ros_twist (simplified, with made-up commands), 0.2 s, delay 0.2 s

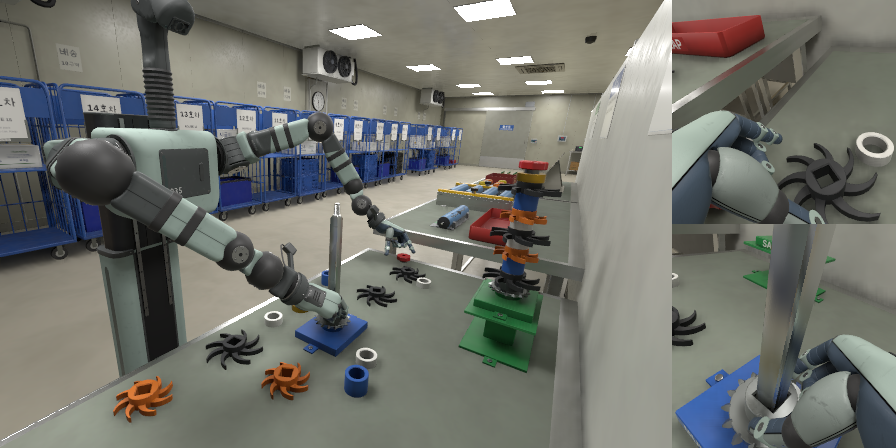R 568 -3 54, -10 61 -79, 99 15 -1, 24, tips 12 15 105, 12 65 106, 5 38 53, -9 36 47. L 597 415 69, 43 -44 -79, -70 -71 1, 60, tips 13 11 103, 13 -88 104, 5 -37 62, -9 -34 55. Base. Camera 858 -573 437, -43 86 -27, 89 46 4

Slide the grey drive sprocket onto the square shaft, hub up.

right_twist: {linear: {x: 0.000, y: 0.000, z: 0.000}, angular: {x: 0.00, y: 0.00, z: 0.00}}
right_gripper: {position: 0.009}
right_thumb: {thumb_x: 0.000, thumb_y: 0.000, thumb_z: 0.000}
right_index: {index_x: 0.000, index_y: 0.000, index_z: 0.000}
right_middle: {middle_x: 0.000, middle_y: 0.000, middle_z: 0.000}
right_ring: {ring_x: 0.000, ring_y: 0.000, ring_z: 0.000}
left_twist: {linear: {x: -0.002, y: -0.002, z: 0.002}, angular: {x: 0.00, y: 0.00, z: 0.00}}
left_gripper: {position: 0.060}
left_thumb: {thumb_x: 0.000, thumb_y: 0.000, thumb_z: 0.000}
left_index: {index_x: 0.000, index_y: 0.000, index_z: 0.000}
left_middle: {middle_x: 0.000, middle_y: 0.000, middle_z: 0.000}
left_ring: {ring_x: 0.000, ring_y: 0.000, ring_z: 0.000}
cmd_vel: {linear: {x: 0.000, y: 0.000}, angular: {z: 0.00}}
